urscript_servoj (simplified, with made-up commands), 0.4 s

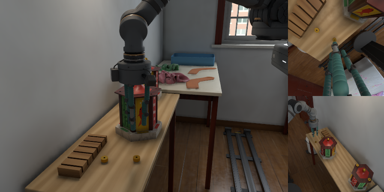R joints -22 -6 60 77 -14 50 16, 603 275 906, 1 -1 -100, 0 -100 1, 40. Torso joints 857. Base. Camera 393 907 1214, 26 -91 -31, -96 -27 -1
servoj([-0.3915, -0.1104, 1.0464, 1.3411, -0.2423, 0.8743, 0.2786])
rq_move(176)
set_torso([0.857])
set_base([0.000, 0.000, 0.0000])

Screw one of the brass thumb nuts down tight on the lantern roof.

servoj([-0.3894, -0.1134, 1.0358, 1.3462, -0.2434, 0.8796, 0.2781])
set_torso([0.811])
set_base([0.000, 0.000, -0.0001])
